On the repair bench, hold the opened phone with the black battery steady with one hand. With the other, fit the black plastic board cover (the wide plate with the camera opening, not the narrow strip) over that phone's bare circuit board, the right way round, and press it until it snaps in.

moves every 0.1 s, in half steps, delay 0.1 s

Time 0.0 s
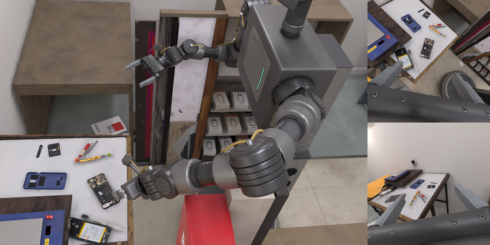C547 R470767561419515444443496582110e588764608 L481747411464580548578497562110e550648360

hold
R500494500 L500494500
R500482500e500484500 L500482500e500484500
R500466500e500466500 L500466500e500466500
R500450500e500452500 L500450500e500450500
R502444501e500448503 L502442501e503446500
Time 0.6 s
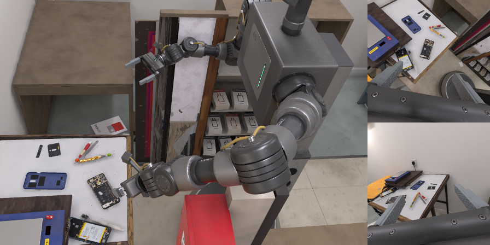C547 R470761561419515444443496582110e588758608 L481741411464580548578497562110e550643360

R502442501e500448503 L502442501e503446500
R500446500e500448503 L500444500e503446500
R500450500e500450500 L500452500e499450502
R500452500e500452500 L500452500e499452502
R500456500e501454498 L500456500e497454500
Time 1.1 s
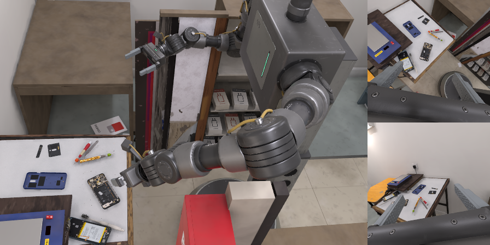C547 R470748561419515444443496582110e588746608 L481729411464580548578497562110e550630360

R501464498e501456496 L500464500e496460499
Re501470496 L500480500e494476500
R500494500
hold
hold
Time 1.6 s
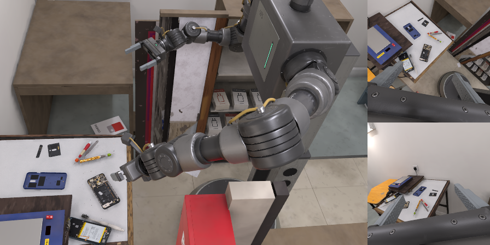C547 R470744561419515444443496582110e588740608 L481724411464580548578497562110e550625360

hold
hold
R486498488501502498473 L495476493513504506480
R468498476502504494500 L489452483527510515500
R445496459504506493500 L484428460536514520500
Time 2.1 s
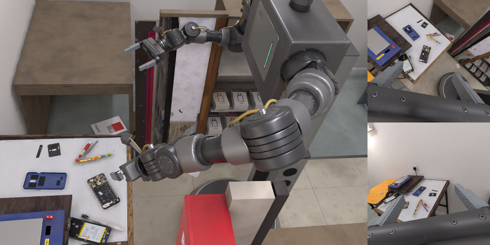C547 R468744559418517445444497583103e586741607 L480720410463575555580496560095e553627357

R431494445505506488500 L484416442537514521500
R418494436506508487500 L487404432539512522500
R409496434507510485500e399510436 L493396428539512522500
R406496434506510487500e400506426 L501390430539512522500
R408494433504510485500 L511386431537512521500
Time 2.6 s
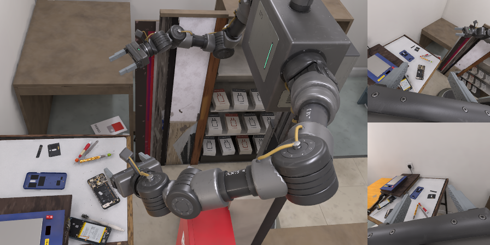C547 R451743546417526450448498586083e569743598 L477700397459550576586494550090e566633349

R409494431506510484500 L527384437537510521500
R409494431507512485500 L539384444539510522500
R409494431507512485500 L557386457539508522500
R411494432507510485500e399458446 L571390468537508524500
R408494433506510484500e392442464 L588396483538504527500
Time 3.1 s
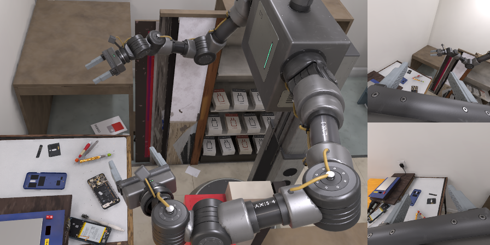C547 R429742530417538459455500590083e546740581 L486674383459518589591496542090e581644342

R409496437506510484500e394434461 L599404494535500530500
R409496437506512487500e397426452 L608416502530496533500
R409496434506512487500 L614424505523494538500
R411498435506510487500 L621440503512490539500
R415502433506510484500 L624452502502486541500
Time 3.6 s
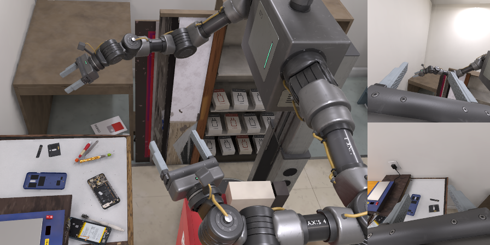C547 R405741512420551468463500593083e517721565 L512652382457484589588513546090e613667340

R424502444506508487500e423396417 L625466504495482540500
R438502456503508490500e438400424 L626476509490478536500e624568552
R463502479502506494500 L626482515487476534500e629556561
R486502491 L628488519487474531500e628550574
L627496520487472531500
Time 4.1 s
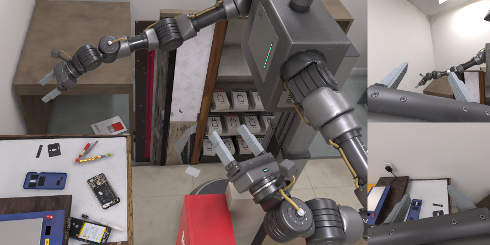C547 R393742503422558474468500595083e505702550 L541646383447476581570540558090e643684353

L624506524490470531500
L620514523493470530500
L620520523495470530500
L618526524495470530500e594562658
L616532527497468529500e580558672
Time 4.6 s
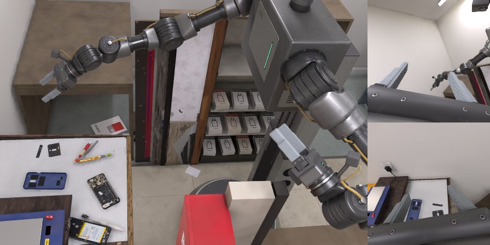C547 R393742503422557474468500595083e505702550 L567649387436467569545557569090e665697376

L606548532500468528500e567552685
L591568535502466525500e546546693
L560588540508466522500e527536688
L529600543513466519500e509526675
L500604555517474514500e498518645
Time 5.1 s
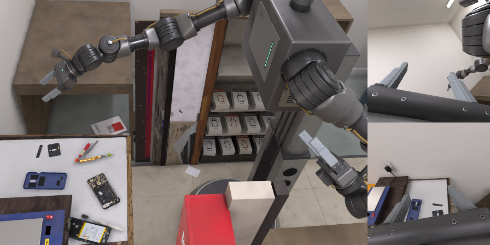C547 R393742503422557474468500595083e505702550 L588664395427451548511561578090e679708420

L484600565518486507500
L474592580523504501500
L469584586528520495500
L464570582530526489500
L459560570530528483500
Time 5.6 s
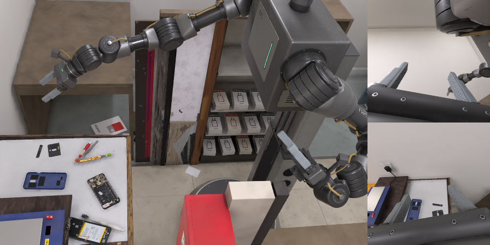C547 R393742503422557474468500595083e505702550 L583687414428440535508543590090e677712446

L437552565527530481500
L413546563525532482500
L399528561528524492500
L398510555534510503500
L412496549538498511500
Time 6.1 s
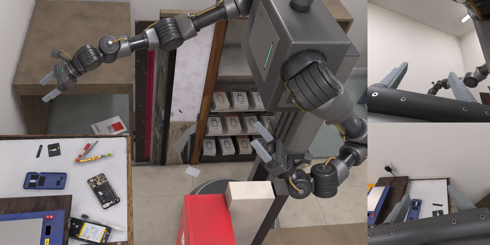C547 R393742503422557474468500595083e505702550 L564696428431436533528519594090e666724446

L431492541535494514500e436542561
L461496525522496511500e467518530
L485500508e492506504
L498502496503500500500e500500497
hold
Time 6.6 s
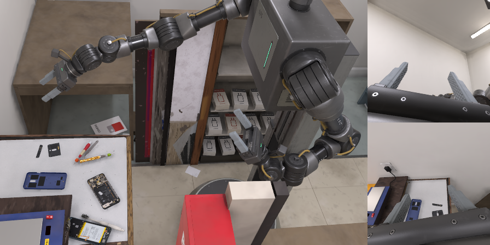C547 R393742503422557474468500595083e505702550 L555695434436426520524505597090e657730455

hold
hold
hold
hold
hold
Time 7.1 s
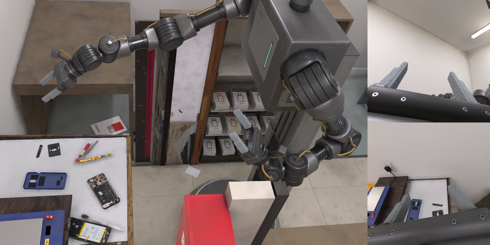C547 R393742503422557474468500595083e505702550 L555695434435426520524505597090e658730454

R500500500
hold
R500500503
hold
hold
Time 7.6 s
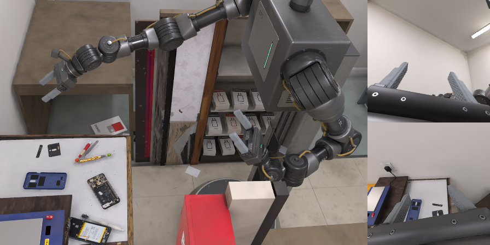C547 R393742503422557474468500595083e505702550 L555695434435426520524505597090e658730454

L501502498
R500506500e500506500 L501506498e500508500
R500516500e500516500 L500516500e500516500
R500528500e500528500 L500526500e499528502
R500534500e500536500 L499534502e499536502
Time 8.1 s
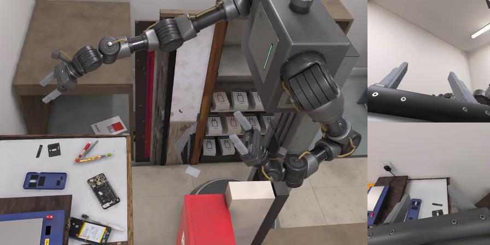C547 R393744503422557474468500595083e505705550 L555698434435426520524505597090e658732454

R500542500e500542500 L500542500e500544500
R500550500e500546497 L500550500e500546497
R500558500e501546496 L500558500e501548496
R500558500e500546497 L500558500e500548497
R500552500e498546499 L500550500e498548499
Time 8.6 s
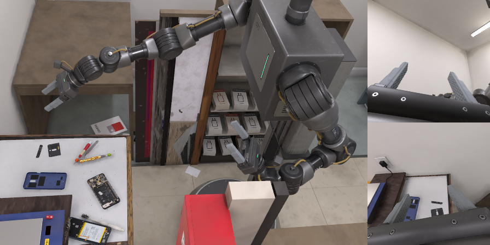C547 R393757503422557474468500595083e505715550 L555710434435426520524505597090e658743454

R500544500e500546500 L500546500e500548500
R500546500e500546500 L502546501e500546500
R500544500e500548500 L502544501e500546500
R500546500e500548500 L500546500e500548500
R500548500e500548500 L500548500e500548500
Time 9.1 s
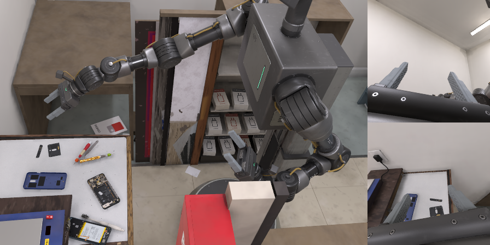C547 R393766503422557474468500595083e505724550 L555720434435426520524505597090e658752454

R500548500e500548500 L500548500e500548500
R500548500e500548500 L500548500e500548500
R500546500e500548500 L500546500e500548500
R500546500e500548500 L500546500e500548500
R500546500e500548500 L500548500e500548500
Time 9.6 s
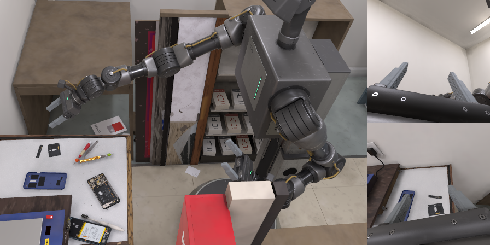C547 R393778503422557474468500595083e505736550 L555731434435426520524505597090e658763454

R500546500e500548500 L500546500e500548500
R500550500e500548500 L500548500e500548500
R500546500e499548502 L500546500e500548500
R500548500e500548500 L500548500e500548500
R500548500e500548500 L500548500e500548500
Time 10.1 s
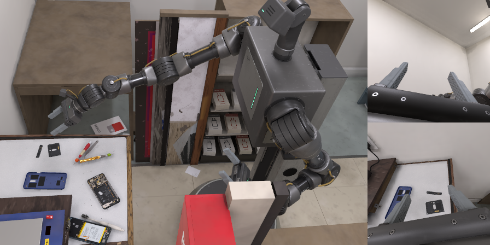C547 R393790503422557474468500595083e505749550 L555743433435426520524505597090e658777454

R500550500e500550500 L500550500e500548500
R500548500e502550501 L500548500e500548500
R500546500e500550503 L500546500e500548500
R500546500e500550503 L500546500e500548500
R500550500e500550500 L502550501e500550500
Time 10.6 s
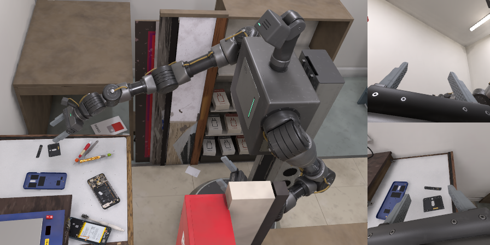C547 R393802503422557474468500595083e505761550 L555755433435426520524505597090e658789454

R500550500e500550500 L500550500e500550500
R501550498e500550500 L500550500e499550502
R500548500e502550501 L500548500e499548502
R502546501e502550501 L500546500e500548503
R500538500e500548503 L500538500e500546503
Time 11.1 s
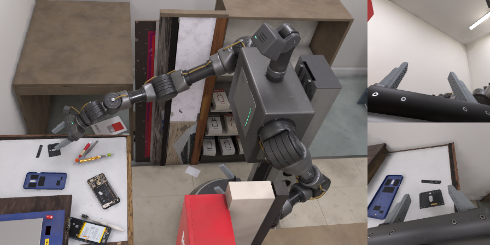C547 R393813503422557474468500595083e505770550 L555766434435426520524505597090e658798454

R500528500e499540504 L500528500e500540503
R500518500e499526502 L500518500e500526503
hold
hold
hold
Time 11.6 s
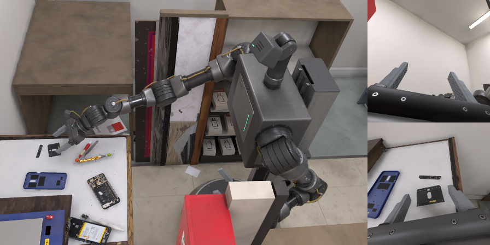C547 R393817503422557474468500595083e505778550 L555770434435426520524505597090e658806454

R501516496
R500528494500502500500
R500534494
R500526497
R501520498
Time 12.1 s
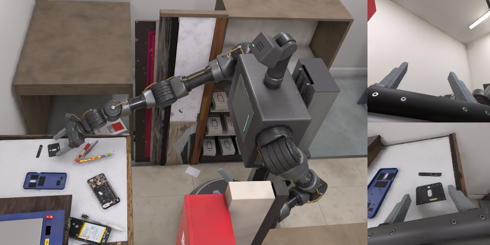C547 R393822502422557475469500595083e505777547 L555771433435426520524505597090e658806454

R501516498
R500510500
hold
L500502500
R500506500500500500495
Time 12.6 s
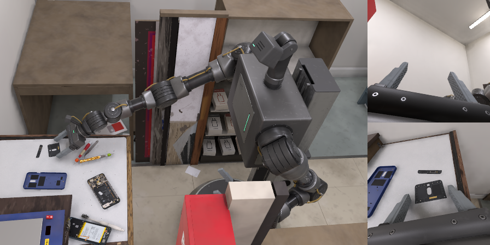C547 R393824502422557475469500595083e505777546 L555771433435426520524505597090e658806454

hold
hold
R499506502501502498495
hold
R499506502501500498495
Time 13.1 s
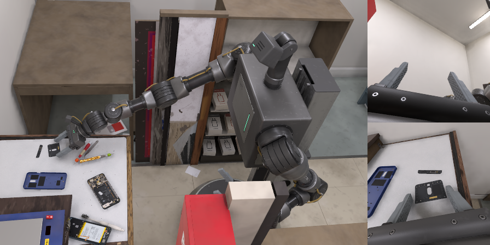C547 R393824502422557475469500595074e505777546 L555771434435426520524505597090e658806454

hold
R500506503501500498495
hold
R500506503501500498495
hold
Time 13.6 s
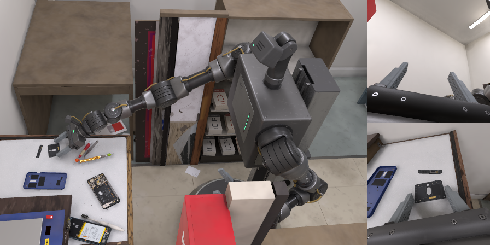C547 R393824502422557475469500595069e505777546 L555771434435426520524505597090e658806454

hold
R508490499500502500500 L475514505494500485500
R521474497 L451528511490500468500
R543458489500504500500 L422540518487500460500
R565454482500506500500 L407546521486500457500
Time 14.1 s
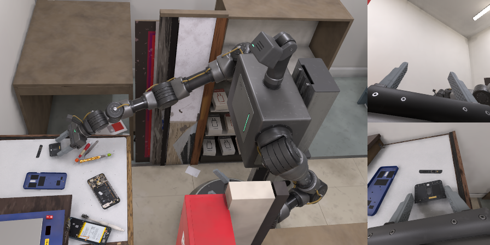C547 R395821502422557475470500595069e507780549 L549774435427435522525505597090e658806453

R589462473500508500500e549574528 L390552522486500457500
R600470469500508500500e552570523 L380554522485500456500
R605480466500508500500e548560517 L377554519482500459500
R606484467500508500500e539546519 L375552515480500459500
R608490465500510500500e530532520 L373550511477498459500
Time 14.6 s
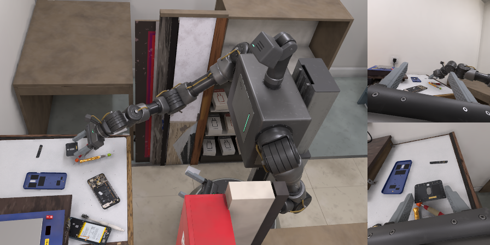C547 R419813495420557481477500597069e519798557 L519787440410469529528509596090e638819446

R609494464500510500500e516518524 L373546508474498460500
R609498464500510500500e502502525 L371544507473496461500
R608504465500508500500e484486526 L374542504475496461500
R606508467500508500500e469468521 L373538505475498461500
R601516470501508498500 L375538502474498462500
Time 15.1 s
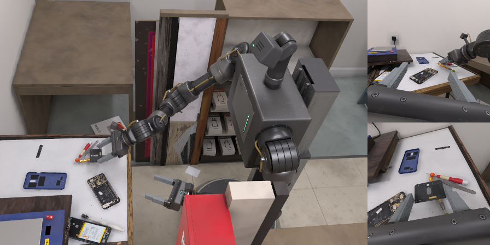C547 R445813486419557486484501599069e518798563 L490797441405504530530519593090e607827437

R586524479501508498500 L377540501473500461500
R567530486501506498500 L377544501473502461500e347482458
R539536494 L376542505474510462500
R515538497500502500500 L378538512480516465500e344450418
R503536500 L381530520486522464500
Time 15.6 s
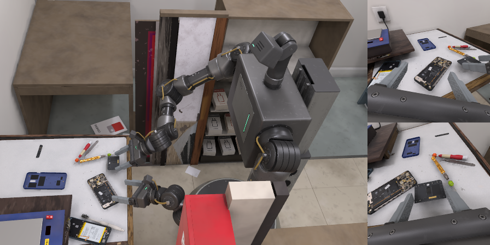C547 R459820483419557490488500599069e512791564 L461807442412537531542527587090e571822424

R498528499 L393524525493526465500
R500518500 L420520524499532467500
R499510502500500500514 L455522517505534470500e395414435
R500504500500500500511 L492526506508536472500e429422419
R500502500 L520530498509538474500e454432414
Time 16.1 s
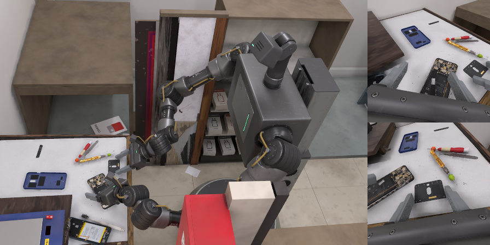C547 R459824483419557490488500599069e513792563 L444812447431555547564516575090e546808412

L540532505509538476500e474444426
L548530514510536479500e482454440
L538520514509526486500
hold
hold
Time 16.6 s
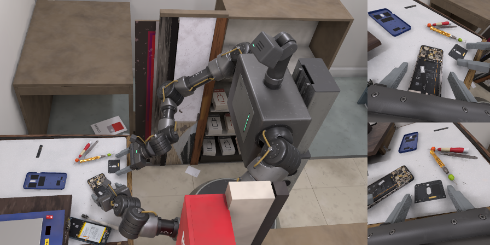C547 R459824483419557490488500599080e513792563 L452818448455560566583500556090e540795396

hold
hold
R498488499501496498500 L500510500
R500476497501492498500 L499520502e505502494
R498468496501480498500 L500528503e509502489
R500468497501468498495 L502524501e507500488
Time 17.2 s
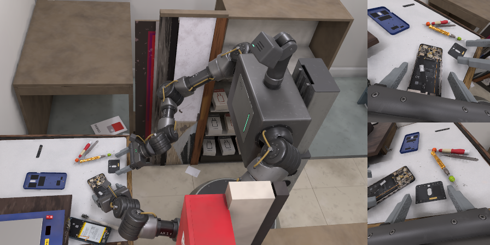C547 R459822483419558488486500599080e514793564 L452820448455560567583500556090e540795396

R497474497501460498500 L501518498e506498490
R497480497502458501500 L500510500500498500495e503498490
R497490497502456501495
R496494499502458501500
R496498502501458498495e568542445 L501500498500500500495
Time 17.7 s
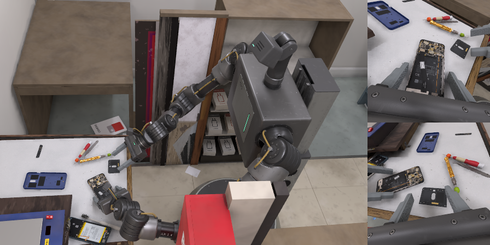C547 R458816482428559463454498589070e537813563 L452824448455560566582500557085e541795394

R496500502501458498500
R496502502501458498500 L500500500500500500495
R498504499503456497500
R498502499503456497500 L500500500500500500495
R500500497503456497500
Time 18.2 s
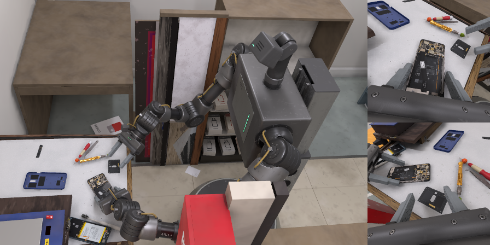C547 R457817482445560442427498568065e537813554 L452824448455560566582500557074e542795394

R500500500503458497500
R500500500503458497500e432452534
R500500497503456497500e430446543 L500500500500500500495
R498500499503456497500e429438544
R497502500503458497500e433436535
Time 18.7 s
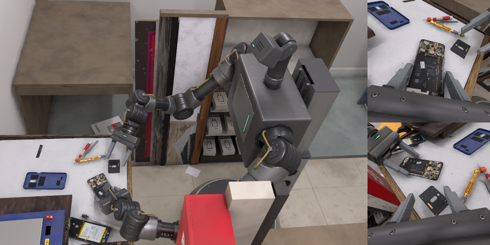C547 R457817482466562429409498542065e526805560 L452824448455560566583500556074e542795394

R499504502503458497500e439432529
R499506502503456500500e439428519
R497506500501458498500e440422509
R498510499501458498500
R499510502503460497500e443410484
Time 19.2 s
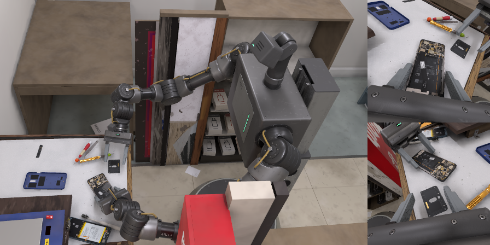C547 R457818481496563423400499505065e508785565 L452824448455560566583500556074e542795394

R499506502501474498500
hold
R500502503500498500500
hold
R500500500
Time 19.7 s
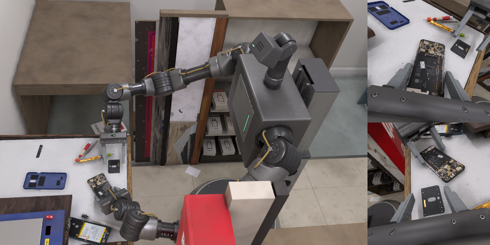C547 R457819481508564423401500490065e503777563 L452824448455560566583500556074e541795394

hold
hold
hold
R501500498
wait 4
Le498504512
Le496510523
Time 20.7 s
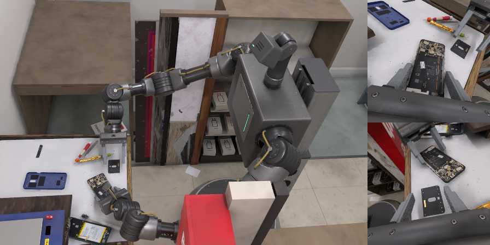C547 R457819481508564424401500490065e504777563 L452824448455560566583500556074e541795394

Le497514529
hold
hold
hold
R498506499
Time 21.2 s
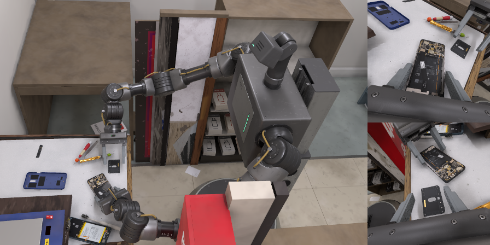C547 R457819481508564424401500490065e504777563 L452824448455560566583500556074e541797398

R498514499
R498520499e497498500
R498522499e497496503
R500520500e498496506
R500516500e499498504
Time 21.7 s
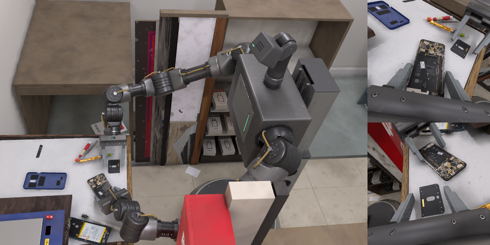C547 R457824481508564424401500489065e503776563 L452824448455560566583500556074e541797398

hold
R499504502500500500495
hold
hold
R500504500503500500495
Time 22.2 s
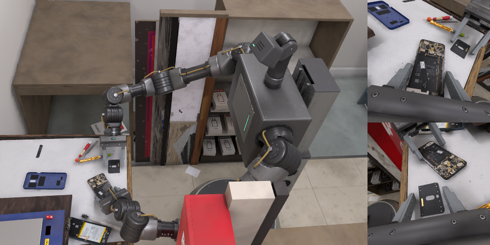C547 R457824481508564423401500489060e503776563 L452824448455560566583500556074e541797398

hold
R500504500500500500495
R500504500500500500500
R500504500500500500495
hold
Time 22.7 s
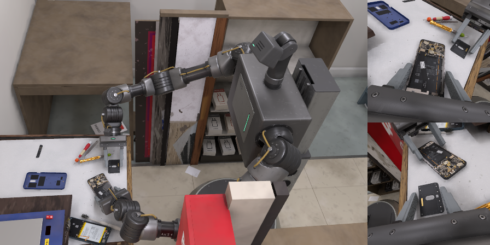C547 R456824481508564424401500489049e503776563 L452824448455560566583500556074e541797398

R501504498500500500495
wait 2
R498490496503508500500
R494476492503518500500e508516525
R487468484500530500500e515528531
R484470479500538500500
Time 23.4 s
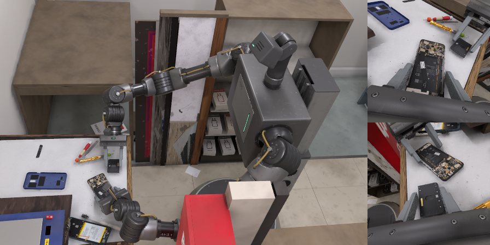C547 R456821480503565424400500497048e504777565 L452824448455560566583500556074e541797398

R481476473500542500500
R476478469500544500500
R475486468499544502500
R475490468499544502500
R475494468500544500500
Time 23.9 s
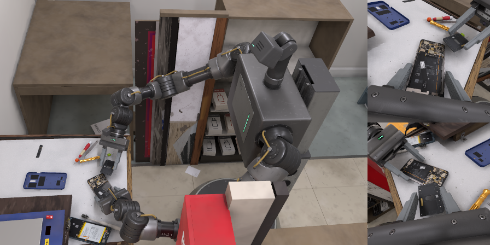C547 R450816473474565428406500534048e509786566 L452824448455560566583500556074e541797398

R473496470500544500500
R475500468502544501500
R475504468502544501500e520524457
R475508468502544501500
R475512471500544500500
